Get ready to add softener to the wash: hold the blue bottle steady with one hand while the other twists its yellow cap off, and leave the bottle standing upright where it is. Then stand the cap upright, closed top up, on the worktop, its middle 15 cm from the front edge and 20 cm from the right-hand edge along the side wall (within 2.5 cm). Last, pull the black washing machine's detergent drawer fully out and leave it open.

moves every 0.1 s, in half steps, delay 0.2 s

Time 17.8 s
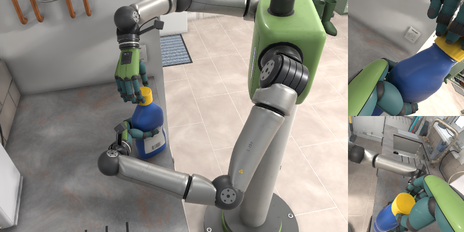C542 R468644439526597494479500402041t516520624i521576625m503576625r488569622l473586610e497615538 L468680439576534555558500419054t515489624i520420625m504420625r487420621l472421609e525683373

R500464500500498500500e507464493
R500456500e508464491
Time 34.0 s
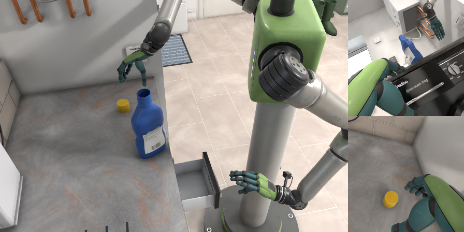C542 R450678500492597475405500532080t515499624i521594626m504594625r488595621l472593608e511600576 L544743422407531519531595494096t515512623i521399626m504394625r487394622l472395602e636682428

hold
hold
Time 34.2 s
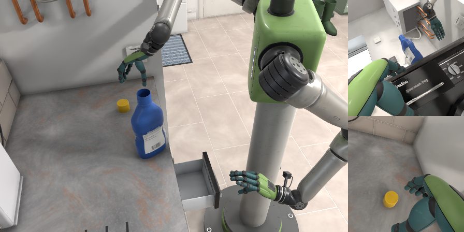C542 R450678500492597475405500532080t515499624i521594626m504594625r488595621l472593608e511600576 L544743422407531519531595494096t515512623i521399626m504394625r487393622l472395602e636682428

hold
hold
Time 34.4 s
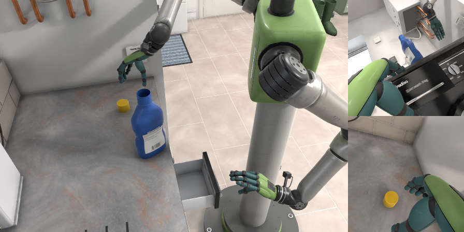C542 R450678500492597475405500532080t515499624i521594626m504594625r488595621l472593608e511600576 L544743422407531519531595494096t515512623i521399626m504394625r487393622l472395602e636682428

hold
hold
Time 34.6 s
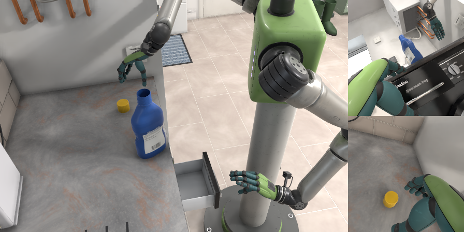C542 R450678500492597475405500532080t515499624i521594626m504594625r488595621l472593608e511600576 L544743422407531519531595494096t515512623i521399626m504394625r487393622l472395602e636682428

hold
hold
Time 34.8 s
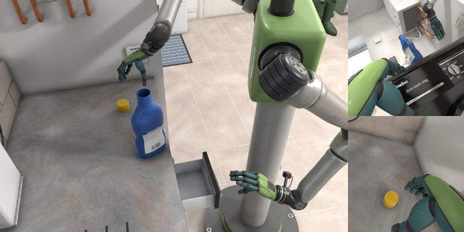C542 R450678500492597475405500532080t515499624i521594626m504594625r488595621l472593608e511600576 L544743422407531519531595494096t515512623i521399626m504394625r487393622l472395602e636682428

hold
hold
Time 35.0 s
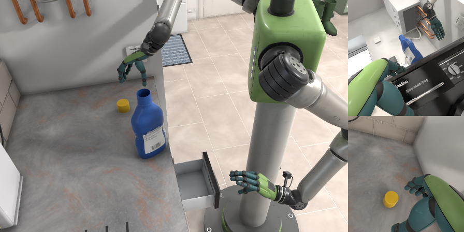C542 R450678500492597475405500532080t515499624i521594626m504594625r488595621l472593608e511600576 L544743422407531519531595494096t515512623i521399626m504394625r487393622l472395602e636682428

hold
hold
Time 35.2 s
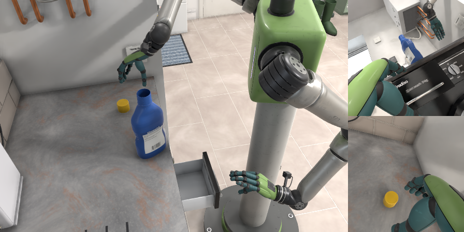C542 R450678500492597475405500532080t515499624i521594626m504594625r488595621l472593608e511600576 L544743422407531519531595494096t515512623i521399626m504394625r487393622l472395602e636682428

hold
hold
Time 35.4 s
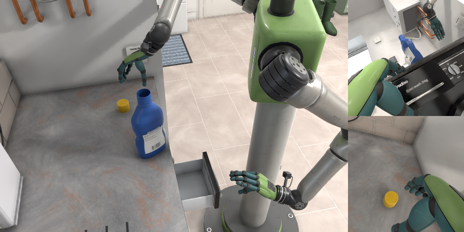C542 R450678500492597475405500532080t515499624i521594626m504594625r488595621l472593608e511600576 L544743422407531519531595494096t515512623i521399626m504394625r487393622l472395602e636682428

hold
hold
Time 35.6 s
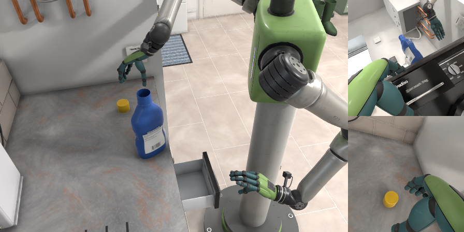C542 R450678500492597475405500532080t515499624i521594626m504594625r488595621l472593608e511600576 L544743422407531519531595494096t515512623i521399626m504394625r487393622l472395602e636682428

hold
hold
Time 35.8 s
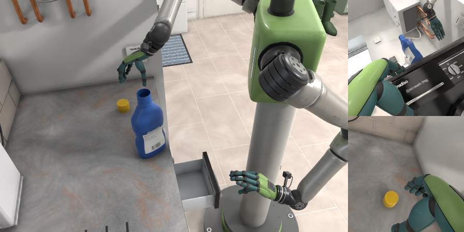C542 R450678500492597475405500532080t515499624i521594626m504594625r488595621l472593608e511600576 L544743422407531519531595494096t515512623i521399626m504394625r487393622l472395602e636682428

hold
hold
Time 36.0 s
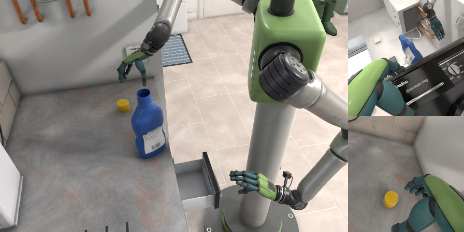C542 R450678500492597475405500532080t515499624i521594626m504594625r488595621l472593608e511600576 L544743422407531519531595494096t515512623i521399626m504394625r487393622l472395602e636682428

hold
hold
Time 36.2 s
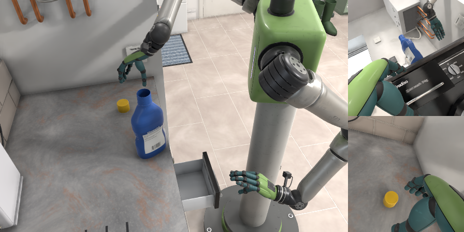C542 R450678500492597475405500532080t515499624i521594626m504594625r488595621l472593608e511600576 L544743422407531519531595494096t515512623i521399626m504394625r487393622l472395602e636682428

hold
hold
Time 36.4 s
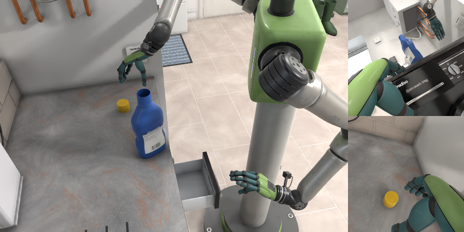C542 R450678500492597475405500532080t515499624i521594626m504594625r488595621l472593608e511600576 L544743422407531519531595494096t515512623i521398626m504394625r487393622l472395602e636682428

hold
hold
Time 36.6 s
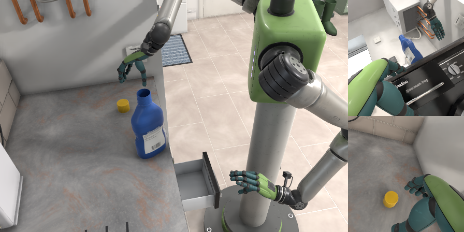C542 R450678500492597475405500532080t515499624i521594626m504594625r488595621l472593608e511600576 L544743422407531519531595494096t515512623i521398626m504394625r487393622l472395602e636682428

hold
hold
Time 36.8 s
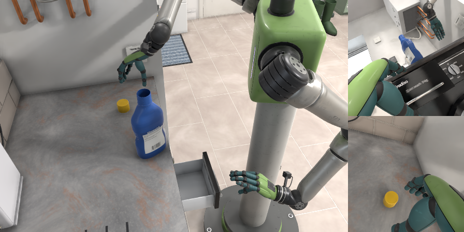C542 R450678500492597475405500532080t515499624i521594626m504594625r488595621l472593608e511600576 L544743422407531519531595494096t515512623i521398626m504394625r487393622l472395602e636682428

hold
hold
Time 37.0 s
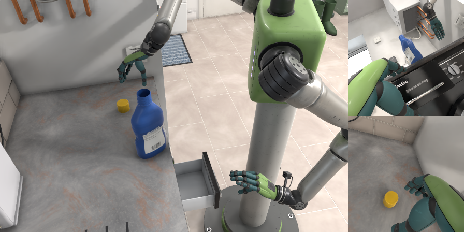C542 R450678500492597475405500532080t515499624i521594626m504594625r488595621l472593608e511600576 L544743422407531519531595494096t515512623i521398625m504394625r487393622l472395602e636682428

hold
hold
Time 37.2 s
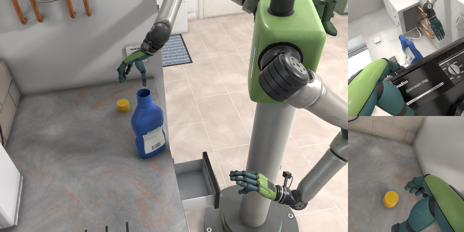C542 R450678500492597475405500532080t515499624i521594626m504594625r488595621l472593608e511600576 L544743422407531519531595494096t515512623i521398625m504394625r487393622l472395602e636682428

hold
hold
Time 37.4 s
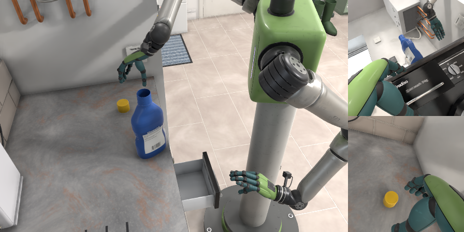C542 R450678500492597475405500532080t515499624i521594626m504594625r488595621l472593608e511600576 L544743422407531519531595494096t515512623i521398625m504394625r487393622l472395602e636682428

hold
hold
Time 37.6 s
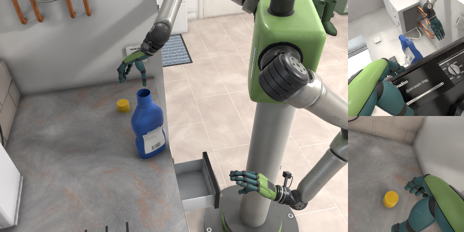C542 R450678500492597475405500532080t515499624i521594626m504594625r488595621l472593608e511600576 L544743422407531519531595494096t515512623i521398625m504394625r487393622l472395602e636682428

hold
hold
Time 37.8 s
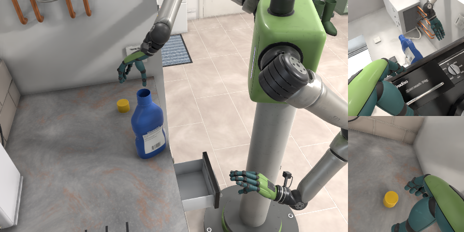C542 R450678500492597475405500532080t515499624i521594626m504594625r488595621l472593608e511600576 L544743422407531519531595494096t515512623i521398625m504394625r487393622l472395602e636682428

hold
hold
